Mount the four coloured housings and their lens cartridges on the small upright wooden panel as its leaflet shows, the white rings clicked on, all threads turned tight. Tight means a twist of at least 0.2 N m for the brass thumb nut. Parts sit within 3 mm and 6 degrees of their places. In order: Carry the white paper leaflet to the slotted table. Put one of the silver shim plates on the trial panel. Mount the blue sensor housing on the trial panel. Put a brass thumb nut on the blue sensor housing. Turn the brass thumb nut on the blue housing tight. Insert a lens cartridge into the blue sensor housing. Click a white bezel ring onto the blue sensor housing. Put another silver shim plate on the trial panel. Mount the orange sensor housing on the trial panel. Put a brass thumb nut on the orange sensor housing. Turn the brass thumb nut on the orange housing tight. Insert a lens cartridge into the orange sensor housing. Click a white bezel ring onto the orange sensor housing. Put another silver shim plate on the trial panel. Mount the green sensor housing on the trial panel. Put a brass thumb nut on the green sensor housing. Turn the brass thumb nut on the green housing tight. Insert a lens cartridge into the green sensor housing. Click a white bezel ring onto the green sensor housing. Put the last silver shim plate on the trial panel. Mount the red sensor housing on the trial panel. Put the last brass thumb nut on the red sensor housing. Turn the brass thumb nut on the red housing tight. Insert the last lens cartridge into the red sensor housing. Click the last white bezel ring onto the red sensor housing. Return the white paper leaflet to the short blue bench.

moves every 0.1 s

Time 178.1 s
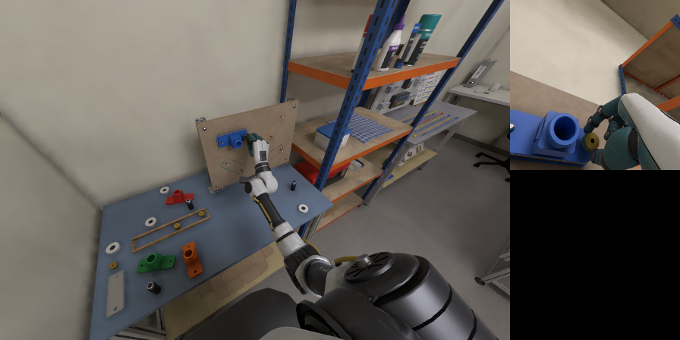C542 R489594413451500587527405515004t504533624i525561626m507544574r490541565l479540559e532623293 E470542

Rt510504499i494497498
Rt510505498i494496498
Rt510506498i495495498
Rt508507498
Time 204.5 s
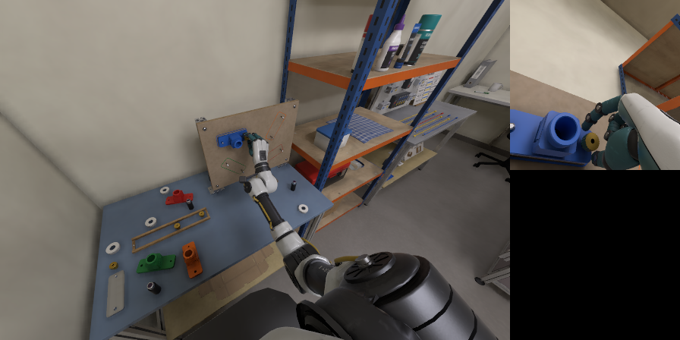C542 R489594413451500587527405515006t499532624i532562625m507544574r490541565l479540559e532623293 E470542

Rt504506500i498495500
Rt506507500i495493499
Rt507507499i495493498
Rt506504500
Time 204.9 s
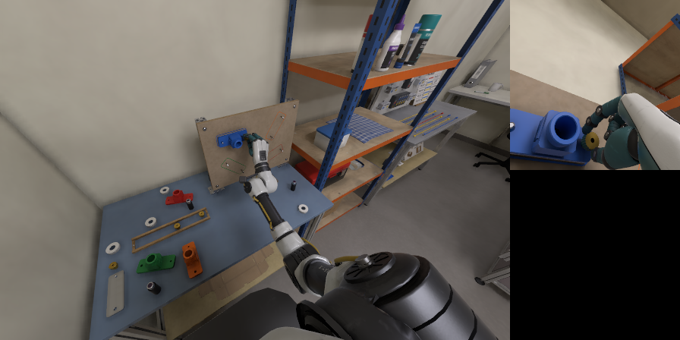C542 R489594413451500587527405515001t501535624i528558625m507544574r490541565l479540559e532623293 E470542

Ri498496499
Rt506504500i498496499
hold
hold
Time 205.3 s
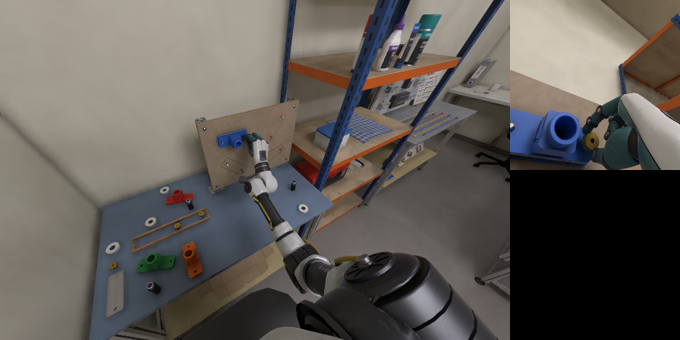C542 R489594413451500587527405515002t502534624i528558625m507544574r490541565l479540559e532623293 E470542

hold
hold
Ri498497499
hold
Rt503504499i499498499
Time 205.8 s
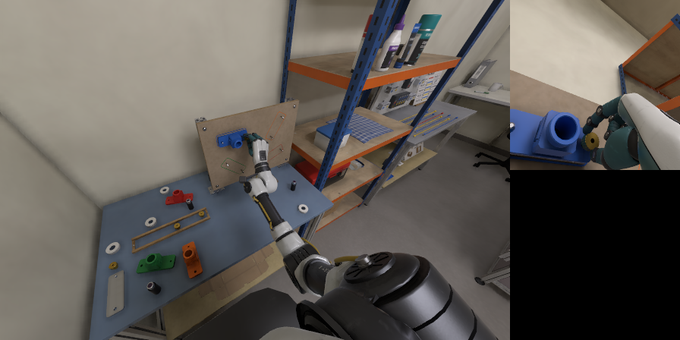C542 R489594413451500587527405515002t502534624i527559626m507544574r490541565l479540559e532623293 E470542

Rt499500500i502502500
Rt497497500i504504500
Rt499496500i501505500
Rt505494500i496507500
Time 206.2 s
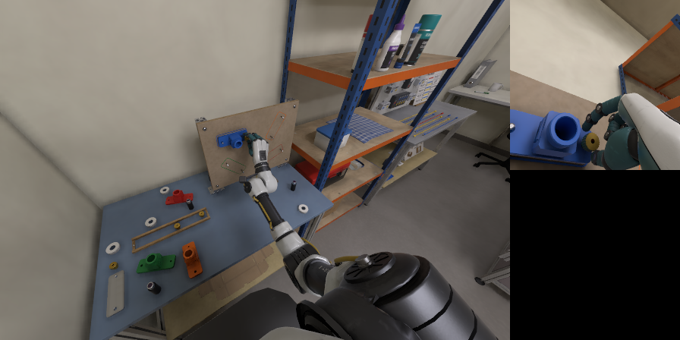C542 R489594413451500587527405515007t500531624i530563625m507544574r490541565l479540559e532623293 E470542

Rt511493500i489507500
Rt514494500i487505500
Rt499501500i501499500
Rt501500500i499500500
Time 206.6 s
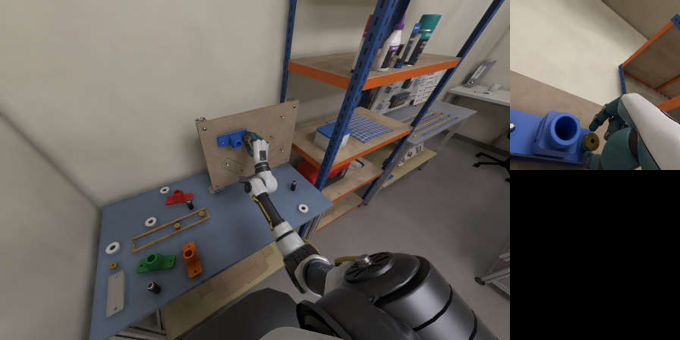C542 R489594413451500587527405515014t509526624i522568626m507544574r490541565l479540559e532623293 E470542

Rt504499500i497501500r500499501l500499500
hold
Rt504506500i496497500
Rt501506500i498496500
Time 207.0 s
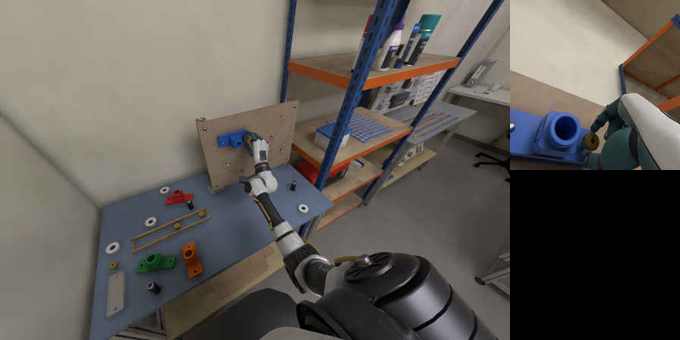C542 R489594413451500587527405515013t515528625i516568626m507544574r491540566l479539559e532623293 E470542

Ri499495500
Rt500499500i500494500
Rt500504499i500495499
Rt500511497i501491497m500500498r500501498l500500498
Rt501518495i502486495m500500497r500500497l501500497
Ri502485495m500500497
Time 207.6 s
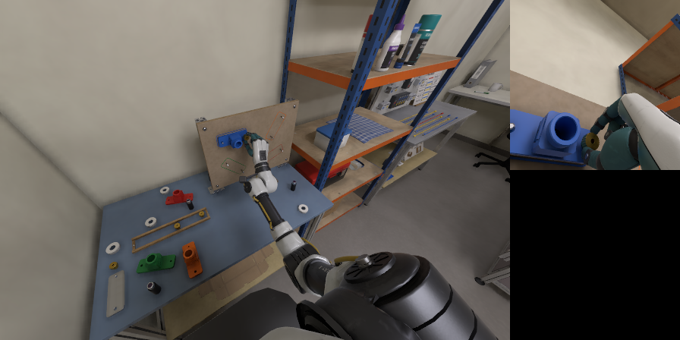C542 R489594413451500587527405515009t515530624i515565625m507544572r491540564l479539558e532623293 E470542

Rt501517495m500500497r500500497l501501497
Rm500500497r500500497
Rm500500497l500500498
Rm500500497r499500497l500500498
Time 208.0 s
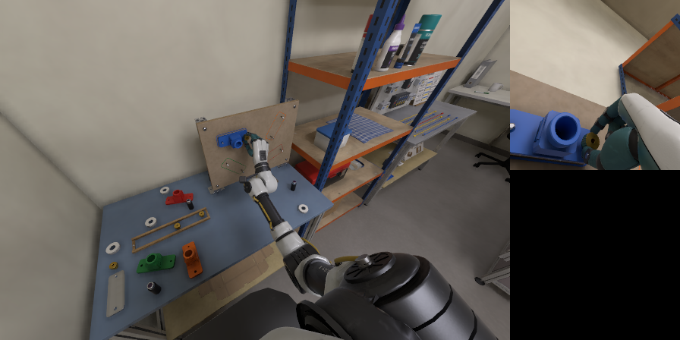C542 R489594413451500587527405515009t515531624i515564625m507544568r491540561l479540555e532623293 E470542

hold
Ri503485495m500500497r500501497l500501498
hold
Rm500500497r500501498l500501498
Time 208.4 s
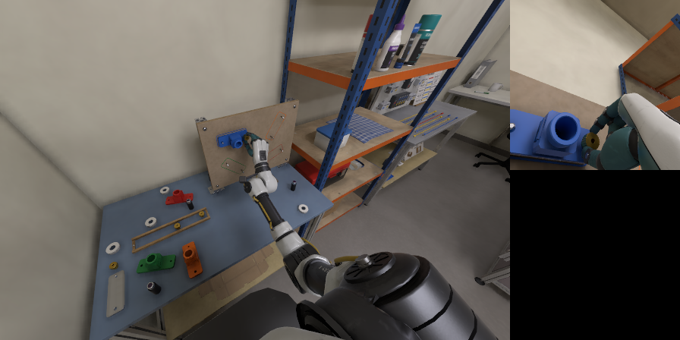C542 R489594413451500587527405515009t515530624i516564625m507544564r490541558l479541552e532623293 E470542

hold
hold
Rt501512497i501490497m500501499r500501499l500501499
Rt500508498i500494498l500501500
Rm500501500r499502500
Rm500500501
Ri501492498
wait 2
Rt501509498m500500501r500500501l500500501
Rt500496500i500504500m500500502r500499502
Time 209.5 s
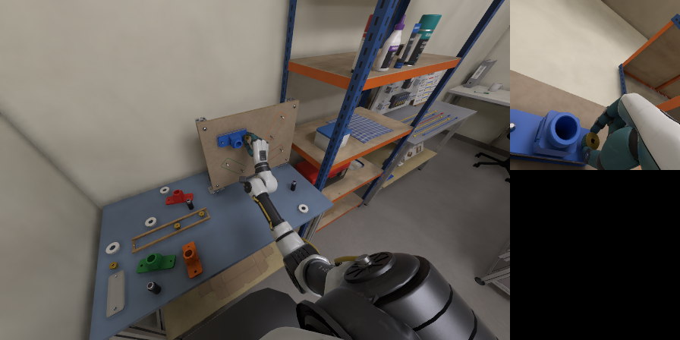C542 R489594413451500587527405515010t515530625i515565625m507545564r490543557l478542552e532623293 E470542

Rt498495500i501505500m500500503r500499502l500499502
Rt493497500i507503500m500500503r500500502l501499502
Rt487502500i512498500r500500502
Rt486506500i514494500m500500502r500500502l501500502
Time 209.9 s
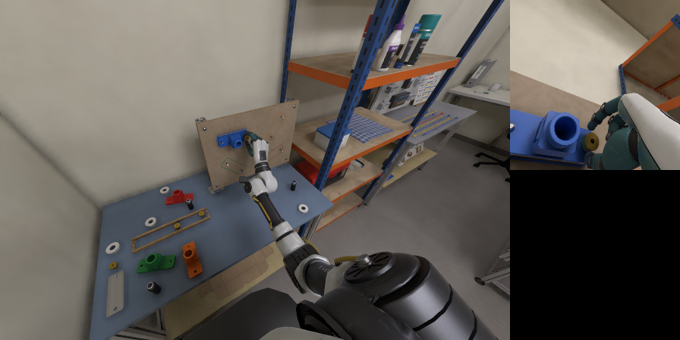C542 R489594413451500587527405515013t505528625i525568625m507545567r490542560l478541554e532623293 E470542

Rt491508500i509493500
Rt500510500i501491499r500500501
Rt509514499i494486497m500500501r500500501
Rt513516497i492484495
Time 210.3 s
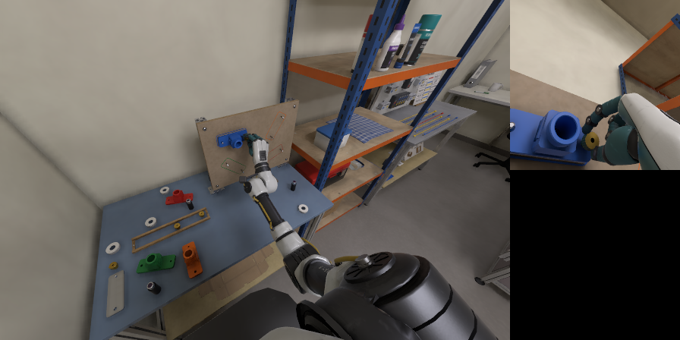C542 R489594413451500587527405515000t502536625i528558625m507545569r490542561l479541555e532623293 E470542

Rt514510499i494490497m500500501l500500501
Rt514510498i494490496r500500501
hold
Rt514513496i495489495m500500501
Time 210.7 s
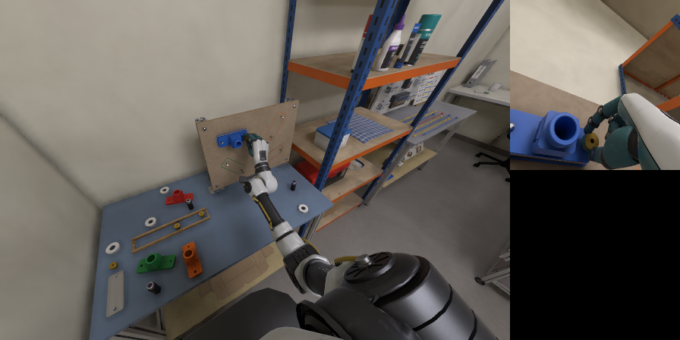C542 R489594413451500587527405515004t505533625i525560625m507545569r490542562l478541556e532623293 E470542

Rt513514495i494489494
Rt514515494i494488494
Rt513517494i495487495
hold
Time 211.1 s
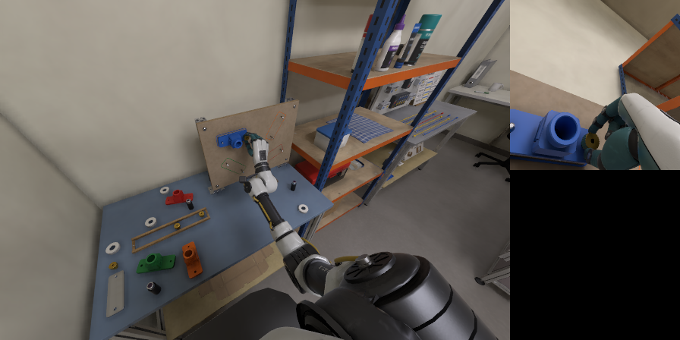C542 R489594413451500587527405515009t512530625i518564625m507545570r490542562l478541556e532623293 E470542

Rt510519494i499485495
Rt504499499i498502500
Rt502496499i498505500
Rt501496500i499506500
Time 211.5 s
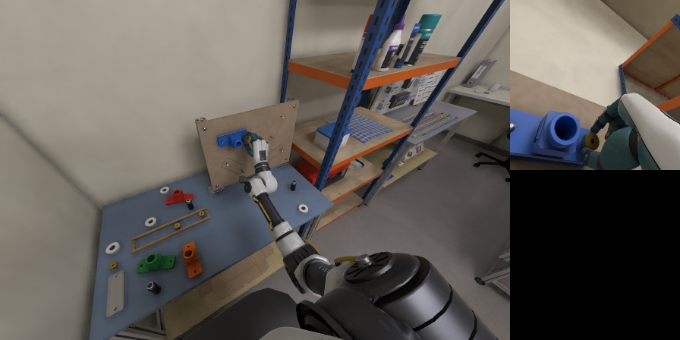C542 R489594413451500587527405515013t516528624i515567625m507545570r490542562l478541556e532623293 E470542

Rt496497500i503504500
Rt489501500i510500500
Rt484505500i514495500
Rt486508500i513492500
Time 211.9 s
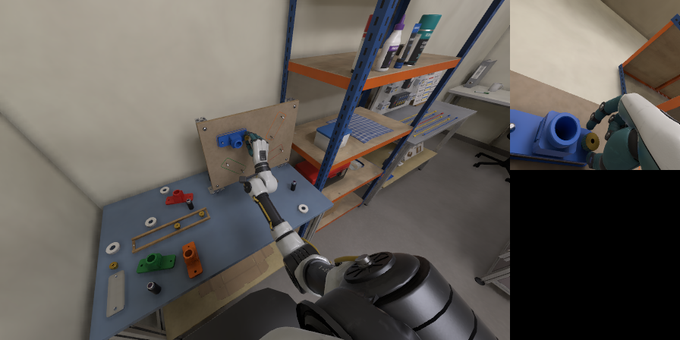C542 R489594413451500587527405515012t503529625i527567625m507545570r490542562l478541556e532623293 E470542

Rt495509500i505491499
Rt506513499i497488498
Rt512516498i492485496
Rt515511499
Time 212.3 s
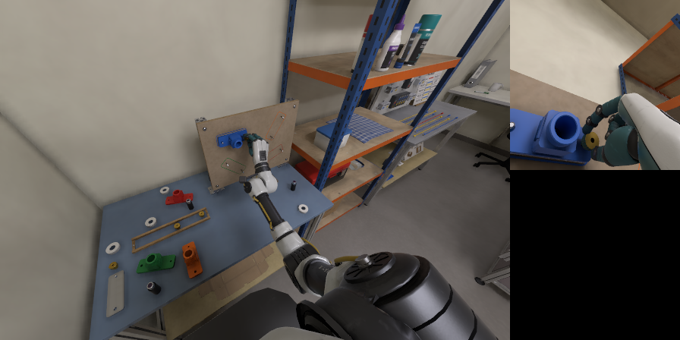C542 R489594413451500587527405515000t502536625i528558625m507545570r490542562l478541556e532623293 E470542

Ri495490496
Rt514511498i495490496
Rt514512496i494490495
Rt514513495i494489494
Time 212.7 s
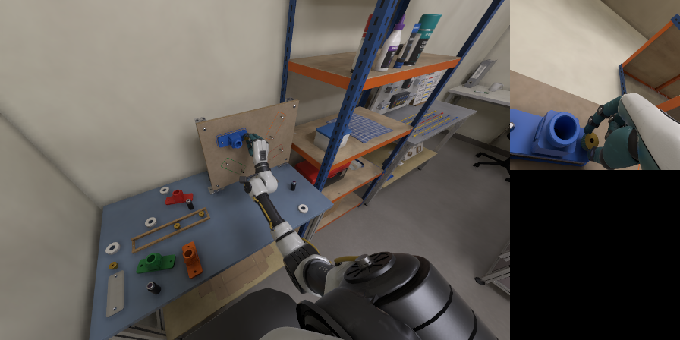C542 R489594413451500587527405515005t506533625i525561625m507545570r490542562l478541556e532623293 E470542

Rt514515495i494488495
Rt513516494i495487495
Rt512517494i496486495
Rt510518494i498485495
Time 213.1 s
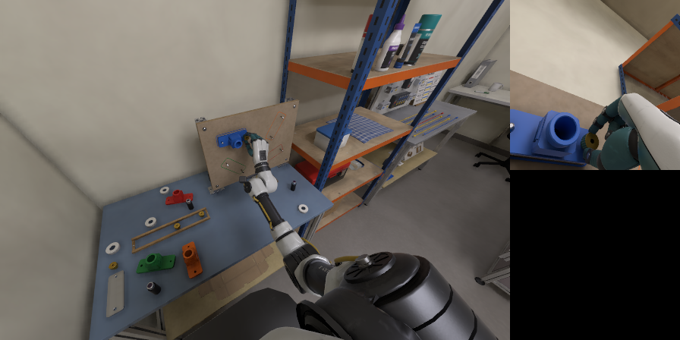C542 R489594413451500587527405515009t512530625i518563625m507545570r490542562l478541556e532623293 E470542

Rt504500499i497502500
Rt503498499i498505500
Rt502496500i498506500
Rt499497500i501504500
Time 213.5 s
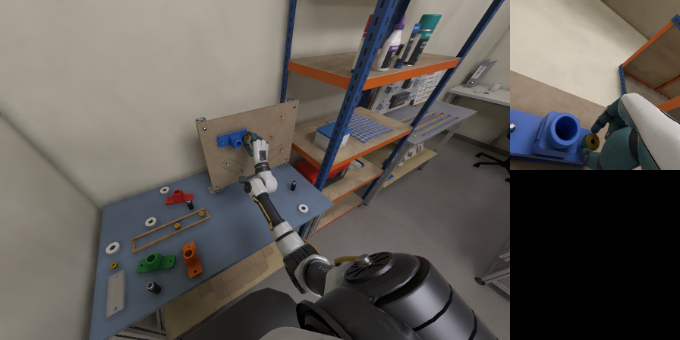C542 R489594413451500587527405515015t516527624i514569625m507545570r490542562l478541556e532623293 E470542

Rt492499500i508501500
Rt485504500i513497500
Rt484507500i514493500
Rt491508500i508492500
